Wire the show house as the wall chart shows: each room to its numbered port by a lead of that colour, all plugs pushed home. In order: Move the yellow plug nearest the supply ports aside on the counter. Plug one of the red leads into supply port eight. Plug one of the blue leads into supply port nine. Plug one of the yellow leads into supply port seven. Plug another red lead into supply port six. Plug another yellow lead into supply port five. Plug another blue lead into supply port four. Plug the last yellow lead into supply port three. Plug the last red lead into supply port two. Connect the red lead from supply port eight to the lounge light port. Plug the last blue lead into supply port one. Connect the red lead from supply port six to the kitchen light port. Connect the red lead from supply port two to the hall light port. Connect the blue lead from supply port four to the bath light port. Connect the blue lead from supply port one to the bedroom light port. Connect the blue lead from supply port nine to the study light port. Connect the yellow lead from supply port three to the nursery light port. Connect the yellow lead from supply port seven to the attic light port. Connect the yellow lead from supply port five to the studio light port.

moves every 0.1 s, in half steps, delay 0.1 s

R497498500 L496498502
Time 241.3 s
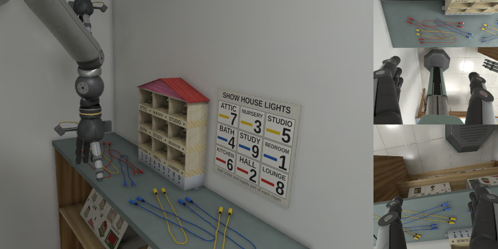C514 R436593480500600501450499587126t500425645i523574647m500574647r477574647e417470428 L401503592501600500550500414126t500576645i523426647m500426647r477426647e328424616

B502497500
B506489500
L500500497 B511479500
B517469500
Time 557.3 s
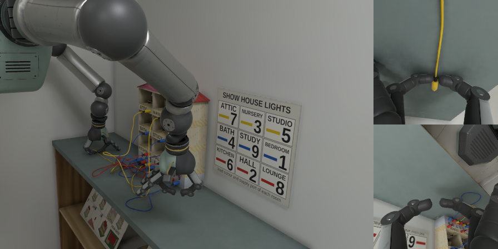C514 R499602459504597526401500517012t500484629i523603629m500514631r477603629e473497379 L401634625486597522424504435005t500513628i523397629m500490630r477398629e360513620

Lt500502501m500500501
Lt500501500i500503503m500502499r500502502
Lt500500499i500506505m500503497r500506505
L497504500t500498500m500504498
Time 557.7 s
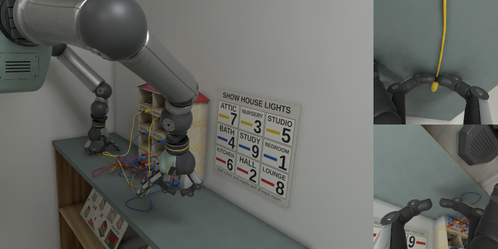C514 R499602459504597526401500517012t500484629i523603629m500514631r477603629e473497379 L401634625486597522424504435003t500513627i523397629m500491630r477398630e360513620

L497500500i500506505m500503499r500506505
L496494499i500506505r500506505
L496486499i500506505m500503499r500507505
L497478500t500497499i500506505r500506504e502482504
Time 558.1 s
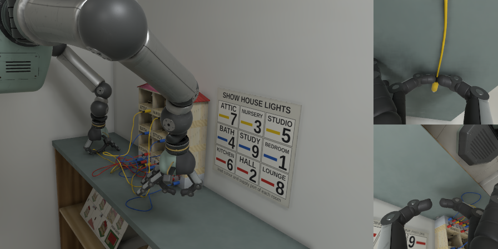C514 R499602459504597526401500517012t500484629i523603629m500514631r477603629e473497379 L401634625486597522424504435002t500512628i523401632m500492630r477406636e359512621

L497480500t500498499i500506505m500502499r500503502
L498486499i500507505m500502500r500502501
Li500503502r500501500
Li500500499r500500499
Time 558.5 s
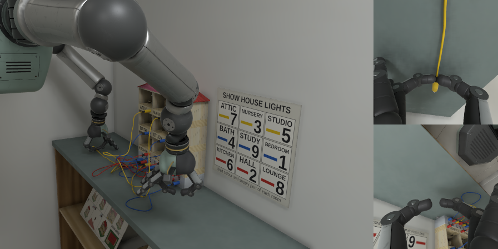C514 R499602459504597526401500517012t500484629i523603629m500514631r477603629e472497379 L401630625486597522424504435001t500512628i523409638m500492630r477411639e359510621

L497498500i500500499r500499499
Li500501500
Lr500499500
L493490495r500499500
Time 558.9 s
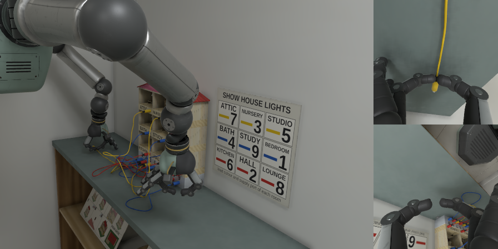C514 R499602459504597526401500517012t500484629i523603629m500514631r477603629e472497379 L401630625486597522424504435001t500512628i523409638m500492630r477410639e359509621

L489478492
L490458483500504500500
L492440470500508500500
L503424451500516497500
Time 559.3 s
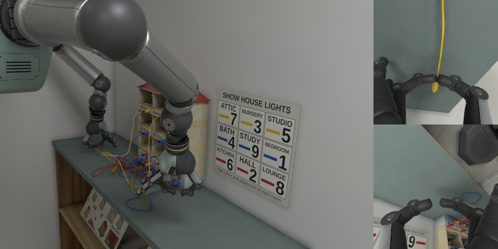C514 R499602459504597526401500517012t500484629i523603629m500514631r477603629e472497379 L400623622487597522423504437001t500512628i523410638m500492630r477409638e355505623

L513414433498524499500e507454505
L523408416500532500500
L531410404500536500500e551454494
L534410397498540499500e569436485
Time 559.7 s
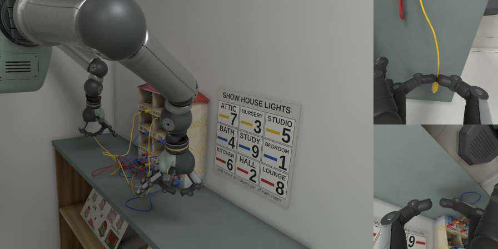C514 R499602459504597526401500517012t500484629i523603629m500514631r477603629e472497379 L404605606493597524412505454001t500512628i523410638m500492630r477409638e360495623

L533410398498540499500t500498499i500501501m500503498e581414476
L531412397498540499500r500501500e586404465
L530418399497538500500e585406453
L535434402497538500500i500501501r500501501e581428447
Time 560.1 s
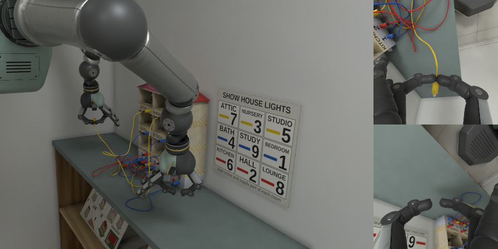C514 R499602459504597526401500517012t500484629i523603629m500514631r477603629e473497379 L412585583502597524402507482001t500511628i523410639m500493630r477410639e378475615

L542452407496538499500e575442443
L548470411496540499500t500498500m500502499e574452437
L555486416497540498500r500499499e570474439
L561496421497538498500i500499499r500498498e563496446
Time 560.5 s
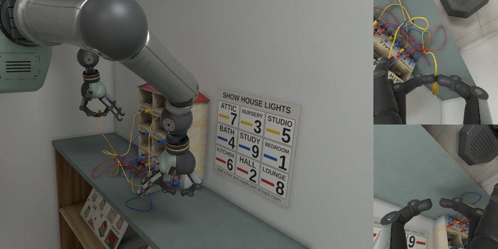C514 R499602459504597526401500517012t500484629i523603629m500514631r477603629e473497379 L423576563509597521401507512001t500511628i523411639m500493630r477410639e395465602

L567498423496538499500t500498499e556504452
L574498430496538499500r500500499e550508454
L581498435497538498500e545508454
L588500438497540498500e542518458
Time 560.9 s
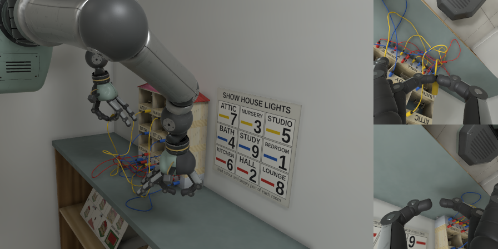C514 R499602459504597526401500517012t500484629i523603629m500514631r477603629e473497379 L439576547515598515409508540001t500511628i523410638m500492630r477410638e406466591

L595498445497540498500e537526465
L604498451496540499500e535520461
L610500455496540499500e536516452
L613500462497536498500e535512447
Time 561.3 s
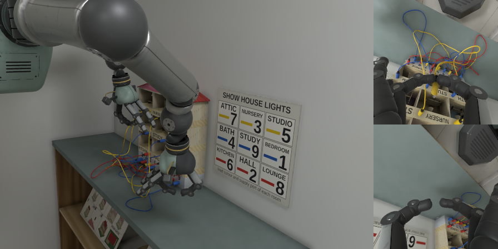C514 R499602459504597526401500517012t500484629i523603629m500514631r477603629e473497379 L462576535518598508425509565001t500511628i523410638m500492630r477410638e415470581

L614500471497534498500
L598500486498528499500m500503499r500500501
L580502498498520499500m500503498
L551502504498512496500i500501501r500501501
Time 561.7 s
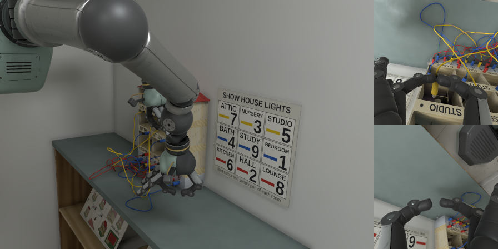C514 R499602459504597526401500517012t500484629i523603629m500514631r477603629e473497379 L486576529519598502442509581001t500511628i523410638m500492631r477409638e421474570

L524502507
L509500509
L502500504
Li500499499m500503499r500499499
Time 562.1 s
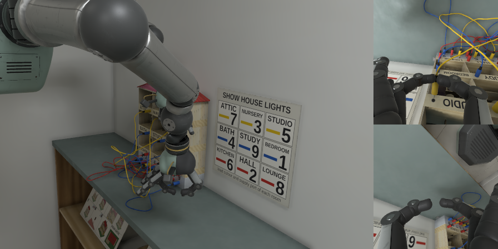C514 R499602459504597526401500517012t500484629i523603629m500514631r477603629e473497379 L492577531520598500445511583001t500511628i523411639m500492631r477411639e422475569

hold
hold
hold
L498496503
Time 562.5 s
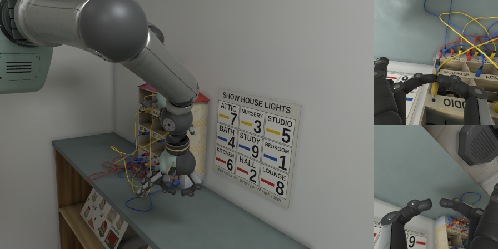C514 R499602459504597526401500517012t500484629i523603629m500514631r477603629e472497379 L492577531520598501445511583001t500511628i523410638m500493631r477410638e422475569

L499494504
L502496504
L504498505
L505502506
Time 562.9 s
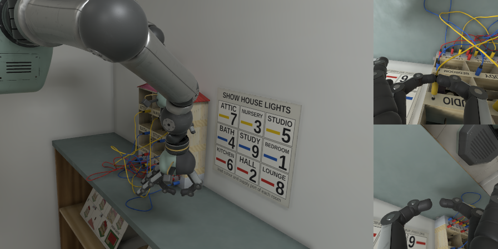C514 R499602459504597526401500517012t500484629i523603629m500514631r477603629e472497379 L493577531520598501445511583001t500511628i523410638m500493631r477410638e422475569

L505502506
L504502505
L500500503
hold
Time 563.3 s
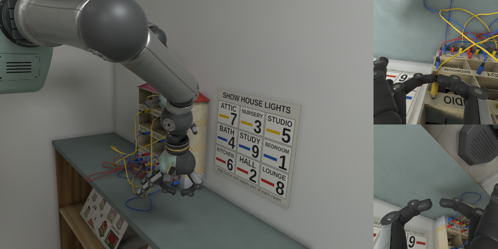C514 R499602459504597526401500517012t500484629i523603629m500514631r477603629e472497379 L495577532520598501445511583001t500511628i523410638m500493631r477410638e422476569

hold
L499498502
L499496502
L497492500501500498500
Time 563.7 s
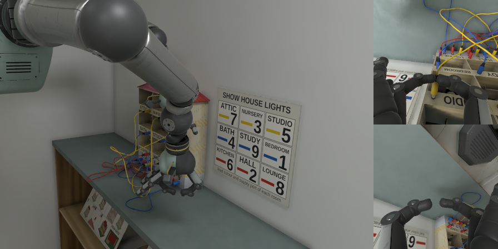C514 R499602459504597526401500517012t500484629i523603629m500514631r477603629e473497379 L495578533520598501445511583001t500511628i523410638m500493631r477410638e423476568

L497488500503502495500i500501501m500504498r500501501
L497484500505502493500t500497498i500503502m500504497r500502502
L496480499506502492500i500505503m500505497r500504503
L499482502505502493500t500496498i500506504r500506504
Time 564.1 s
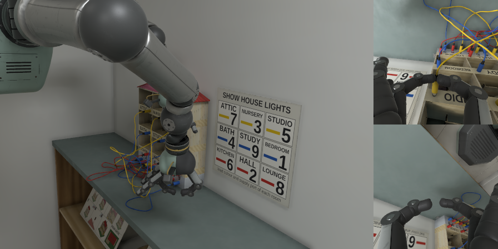C514 R499602459504597526401500517012t500484629i523603629m500514631r477603629e473497379 L495575532523597503446510584001t500511629i523411639m500492631r477411639e422474569

L502488504i500507504m500506496r500506503
L508492506i500506503r500505503
L513494509r500504502
L514494512i500504502r500505502
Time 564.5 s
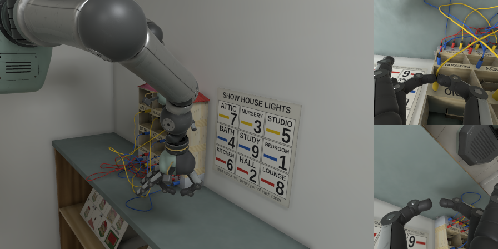C514 R499602459504597526401500517012t500484629i523603629m500514631r477603629e473497379 L495573532525597504447510584001t500511629i523419643m500493631r477417643e422473569

L517494514
L517494514
L512496511
hold
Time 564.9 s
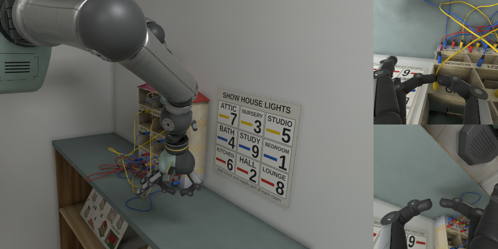C514 R499602459504597526401500517012t500484629i523603629m500514631r477603629e473497379 L496573533525597504447510584001t500511629i523422645m500492631r477422645e422473568

hold
L509496509e500490493
L503496507e502494494
L498498503500500500500e501500498
L494498501
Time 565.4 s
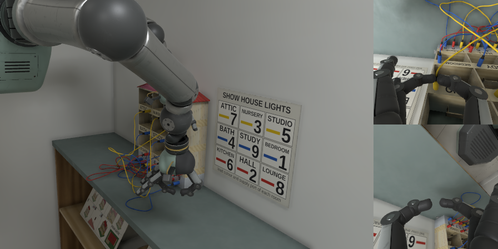C514 R499602459504597526401500517012t500484629i523603629m500514631r477603629e473497379 L496573533525597504447510584001t500511629i523422645m500492631r477422645e422472568

L493498500t500498498i500494497m500503497r500494497
L491498499t500502499i500486492m500498499r500486492
L491496496t500504500i500483490m500494500r500480487
L489492495t500505501i500484490m500494501r500485490
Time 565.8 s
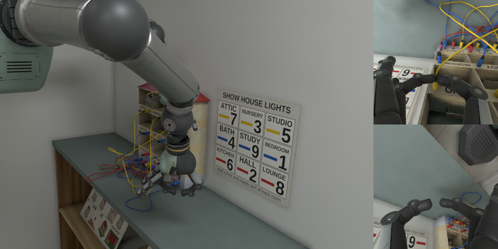C514 R499602459504597526401500517012t500484629i523603629m500514631r477603629e473497379 L496573533525597504447510584002t500512628i523413641m500491630r477413640e422472569

L485486494i500488490m500495501r500491493
L481482492t500502500m500498500r500495497
L479476492r500497498
L473468496502500501500i500498498r500497498
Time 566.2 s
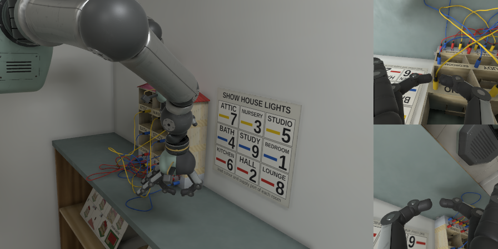C514 R499602459504597526401500517012t500484629i523603629m500514631r477603629e473497379 L493570531525597504447510584012t500516629i523402633m500486631r477399631e420469570

L463454511504498501500
L454442524504496501500i500495496r500497497
L447436536504494501500r500498498e466450527
L449442537506494502500
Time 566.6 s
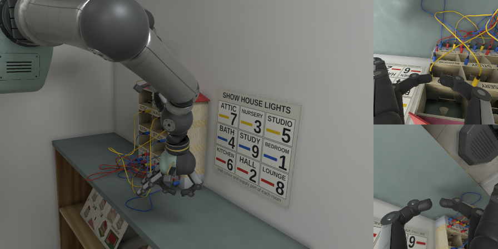C514 R499602459504597526401500517012t500484629i523603629m500514631r477603629e473497379 L485560534525597507446508584012t500516628i523402633m500486631r477398630e414460575

L461458531504494501500r500498498
L476478517503496500500i500498498
L489492509
L496498502502500501500
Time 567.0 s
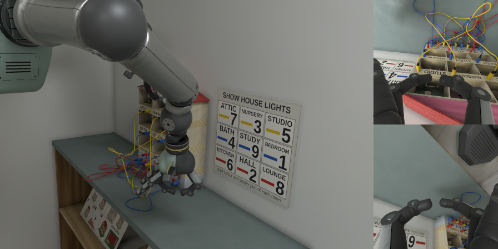C514 R499602459504597526401500517012t500484629i523603629m500514631r477603629e473497379 L477552540524596510443506582012t500516628i523399630m500486631r477399631e410455579

Li500498498
hold
L493498503
L488498514i500497497
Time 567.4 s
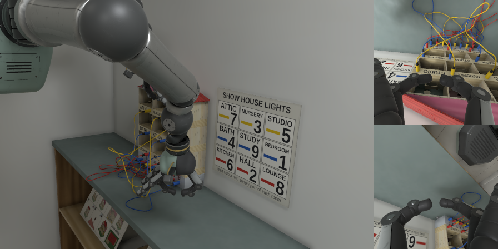C514 R499602459504597526401500517012t500484629i523603629m500514631r477603629e473497379 L478552540524596511443505582012t500516628i523399631m500486631r477399631e410455579

L480498525
L464498548
L450498567e453492555
L444498576e446492559
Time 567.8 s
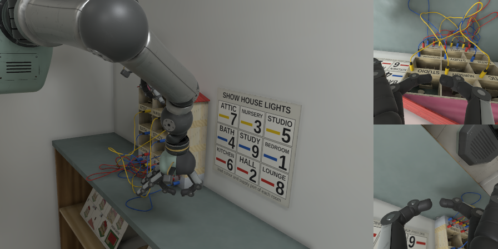C514 R499602459504597526401500517012t500484629i523603629m500514631r477603629e473497379 L472552548524596511443505582012t500516628i523399631m500486631r477399631e403454588

L445498574e442496557
L459498554e457500540
L475498531e475500521
L488500514
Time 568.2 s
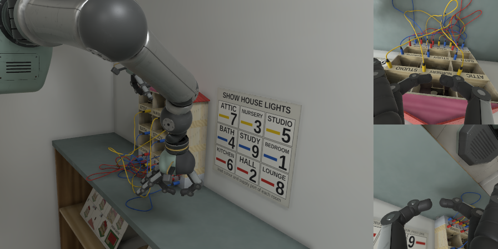C514 R499602459504597526401500517012t500484629i523603629m500514631r477603629e472497379 L462552561524596511443505582012t500516628i523399631m500486631r477399631e393454597

hold
hold
hold
hold
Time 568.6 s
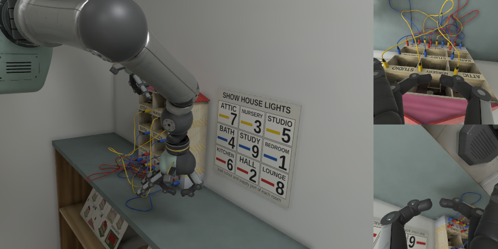C514 R499602459504597526401500517012t500484629i523603629m500514631r477603629e472497379 L462552562524597511443505582012t500516628i523399631m500486631r477399631e392454598

hold
L487498494t500504500m500496500
L476498485t500507500m500493500
L456498472502500501500t500510501m500490500
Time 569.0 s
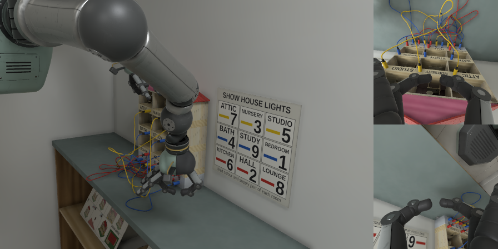C514 R499602459504597526401500517012t500484629i523603629m500514631r477603629e472497379 L460552561524597511443505582015t500517628i523399631m500484631r477399631e392453598

L438498459503500502500t500511501m500489500
L432496454505500503500e507482483
L434498458505500503500e509480480
L450498467t500503500
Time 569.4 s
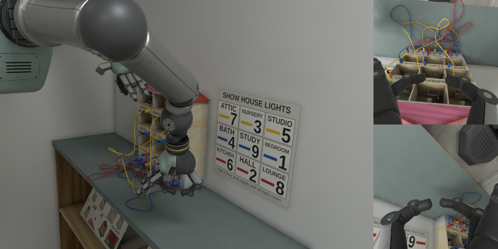C514 R499602459504597526401500517012t500484629i523603629m500514631r477603629e473497379 L448552553522597514443502582036t500528629i523399631m500473631r477399631e393450595

L468500480502500501500
L483500493
hold
hold
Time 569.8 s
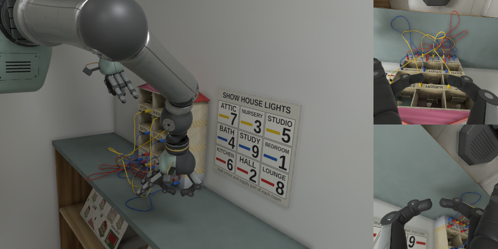C514 R499602459504597526401500517012t500484629i523603629m500514631r477603629e473497379 L442552549522597515443500582039t500530629i523399631m500472631r477399631e393449594

hold
hold
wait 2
L497498498
hold
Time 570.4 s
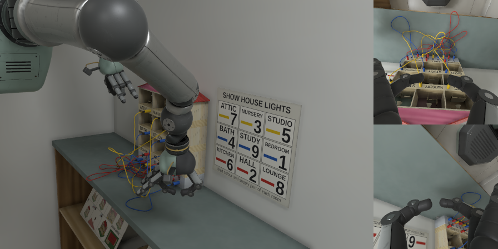C514 R499602459504597526401500517012t500484629i523603629m500514631r477603629e473497379 L442552549521597515443500582040t500530629i523399631m500472631r477399631e393449594

hold
hold
hold
hold
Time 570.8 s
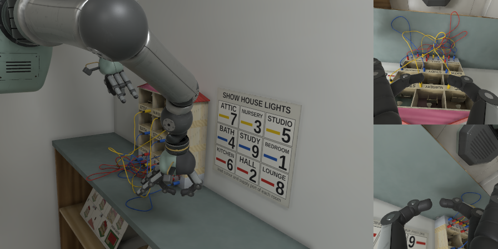C514 R499602459504597526401500517012t500484629i523603629m500514631r477603629e473497379 L442552549521597515443500582040t500530629i523399631m500472631r477399631e393449593

hold
hold
hold
hold
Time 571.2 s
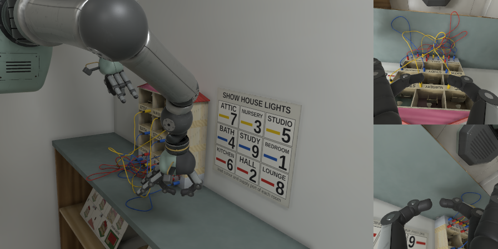C514 R499602459504597526401500517012t500484629i523603629m500514631r477603629e473497379 L442552549521597515443500582040t500530629i523399631m500472631r477399631e393449593

done
